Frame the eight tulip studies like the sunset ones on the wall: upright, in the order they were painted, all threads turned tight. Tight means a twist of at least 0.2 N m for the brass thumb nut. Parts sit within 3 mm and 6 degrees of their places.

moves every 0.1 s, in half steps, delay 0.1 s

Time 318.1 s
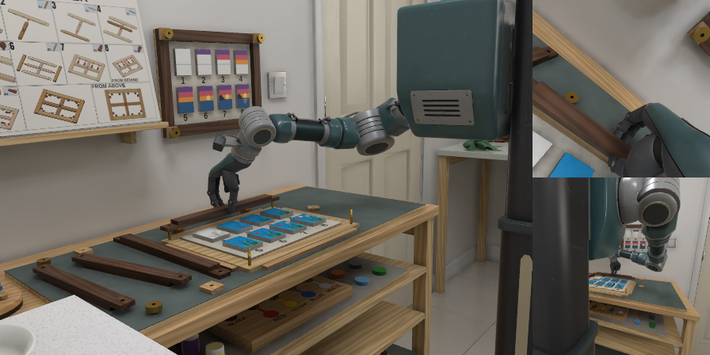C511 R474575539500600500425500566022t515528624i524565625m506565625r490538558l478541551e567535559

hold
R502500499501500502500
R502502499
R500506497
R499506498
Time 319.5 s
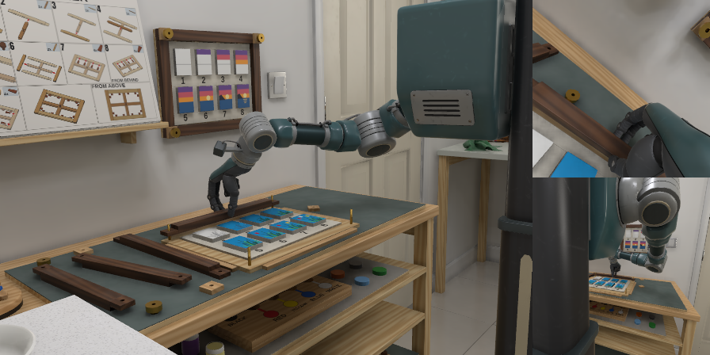C511 R473578540499600501425499566022t515528624i524565625m506565625r490538558l478541551e568536559

R500512497
R500508497
R500504497
hold
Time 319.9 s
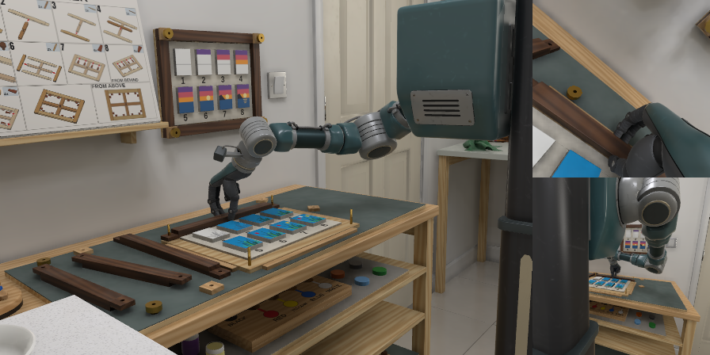C511 R473580539500600501425499567022t515528624i524565625m506565625r490538558l478541551e568537558

hold
Rt503527490i498487496m500486494
Rt501509498i499496499m500495499
Rt500499500i500501500m499500500
Rt500499500i500501500m499501500
Rt500499500i500501500m500502500
Rt500498500i500502500m500502500
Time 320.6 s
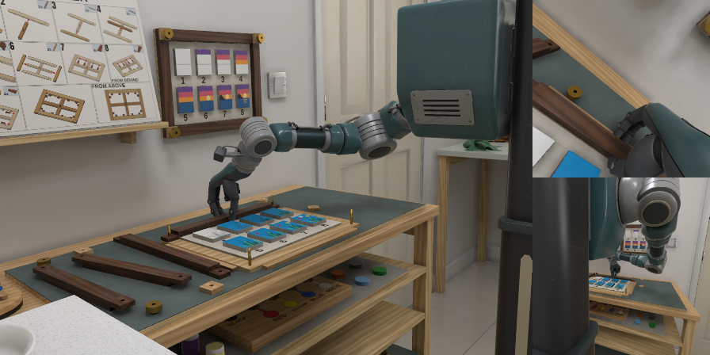C511 R473580539500600501425499566026t515526624i523567625m506567626r490538558l478541551e568537558

Rt500494500i500506500m500505500r500500501l500499501
Rt500493500i500506500m500506499r500500502l501498503
Rt500494500i500503500r500501505l500499505
Rt500496500l500499503
